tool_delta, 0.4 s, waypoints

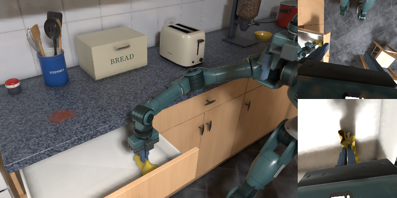R -23 706 682, 1 100 0, 81 0 58, 5. L 348 302 546, 0 100 0, 57 0 -82, 110. Camera 1503, 0 54 84, 100 1 0

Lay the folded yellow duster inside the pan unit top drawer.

R501504505500500501499 L500500500
